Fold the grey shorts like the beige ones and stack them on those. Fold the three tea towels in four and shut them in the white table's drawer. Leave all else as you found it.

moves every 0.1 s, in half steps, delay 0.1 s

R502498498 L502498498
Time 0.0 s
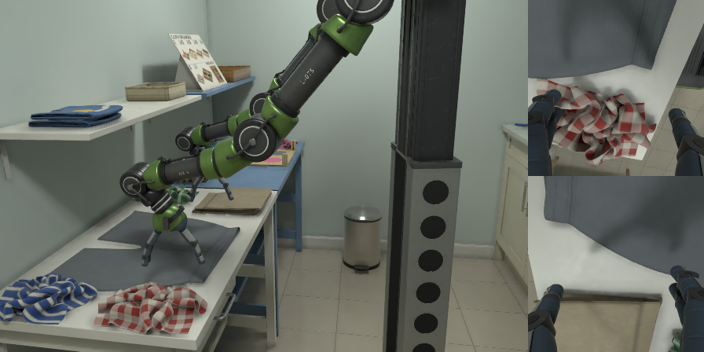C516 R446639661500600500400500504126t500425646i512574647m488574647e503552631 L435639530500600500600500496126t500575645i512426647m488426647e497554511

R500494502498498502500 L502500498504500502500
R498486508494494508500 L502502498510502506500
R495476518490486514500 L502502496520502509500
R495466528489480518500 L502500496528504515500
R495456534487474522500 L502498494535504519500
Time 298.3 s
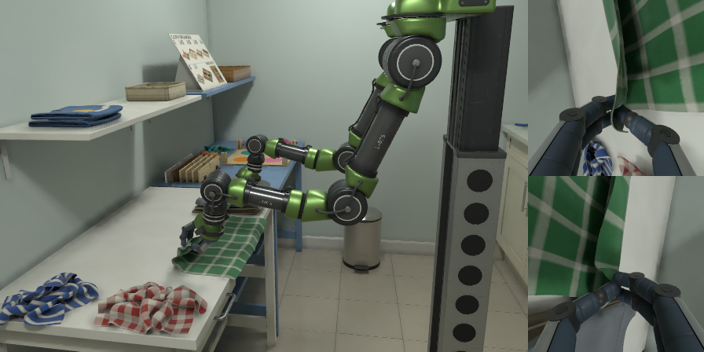C516 R462642664426564480439423483000t500496641i512505644m488506645e575602646 L443642562440564548550577460000t500504645i512498647m488495647e554603531

R544516491502496494500 L548516491496504494500
R544516491502496494500 L548516491496504494500
R544520491502496492500 L548518491496504494500
R544518491502496492500 L548518489496504494500
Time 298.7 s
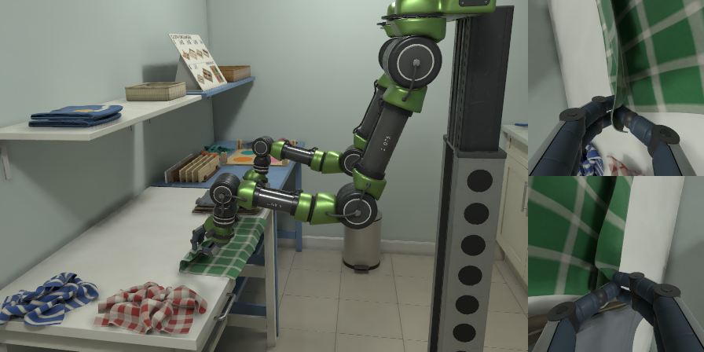C516 R469645662428567479436426481000t500496641i512505644m488506645e580604644 L450645560443566548551575458000t500504645i512498647m488495647e560605530

R544520491502496492500 L548520489494506494500
R544518491502494492500 L548520489494506494500
R544520491502494492500 L548520491494506494500
R544520491504494492500 L548520491494506492500
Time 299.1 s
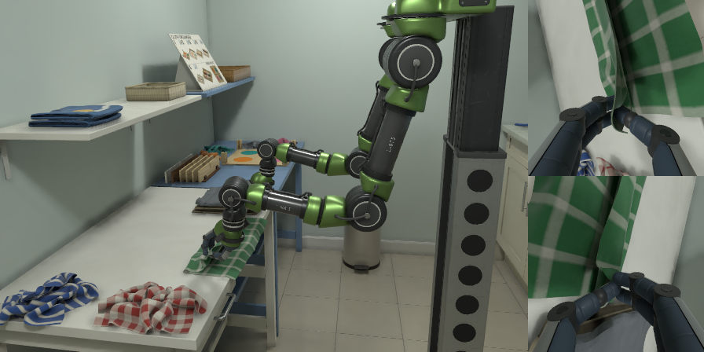C516 R476649661432570478433429478000t500496641i512505644m488506645e585605643 L458649558447570548552571454000t500504645i512498647m488495647e565606530

R542522491504494490500 L548522491492506492500
R542522491504492488500 L546522491492508492500
R540524491504492488500 L544524491492508492500
R538524493504492488500t500516491 L542524491492510490500
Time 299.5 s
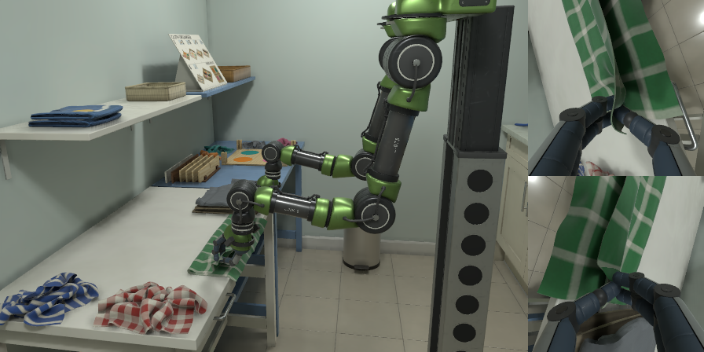C516 R483653659438575477430433474000t500497641i512505644m488506645e588606642 L466653557452574546553567449000t500504645i512498647m488495647e570607529

R534522493504492490500 L536522491492508492500
R526518495504492492500 L528518493494508494500
R516510496 L518512495496504496500
hold
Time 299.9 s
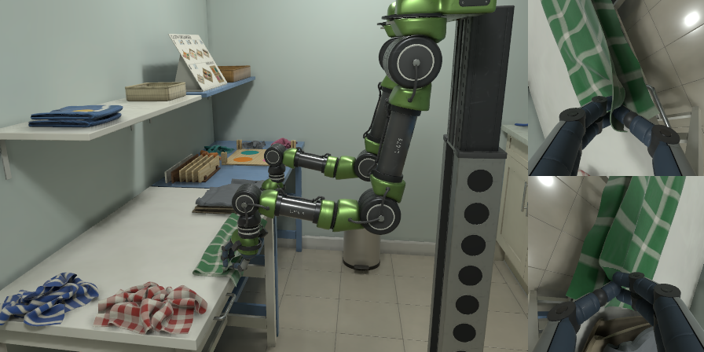C516 R489657658443579476428438470000t500497641i512505644m488506645e590607641 L472657556457578545554563444000t500504645i512498647m488495647e572608529

hold
hold
hold
L502498500
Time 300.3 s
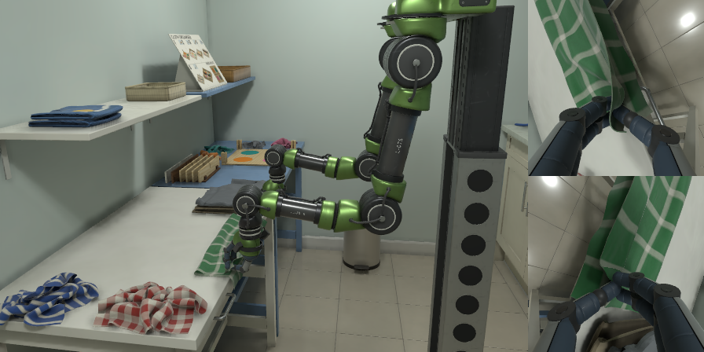C516 R489657658444579476427439469000t500497641i512505644m488506645e590607641 L472657555458579545554562443000t500504645i512498647m488495647e572608529

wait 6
L496490502
L488482504502500502500
L478468509504498504500
L472460511504498506500
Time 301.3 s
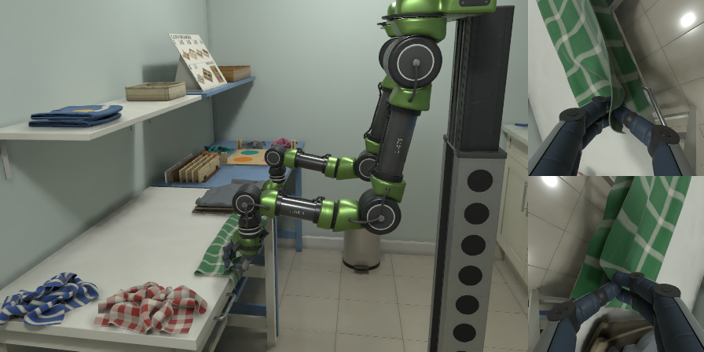C516 R489657658444579476428439469000t500497641i512505644m488506645e590607641 L471656556457578545554562443000t500504645i512498647m488495647e571607529

L468452513504496506500
L466450515506496508500
L462454517508496508500
L460462517508498508500
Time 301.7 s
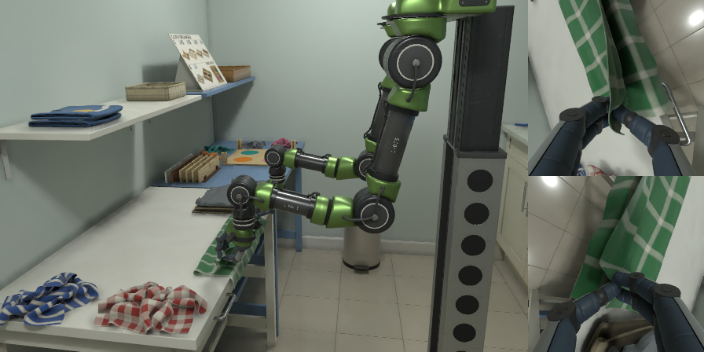C516 R489657658444579476427439469000t500497641i512505644m488506645e590607641 L465648558453575547553566447000t500504645i512498647m488495647e567607530

L454466517508500510500
L453468519508500510500
L451468519510500510500
L453470519510500510500
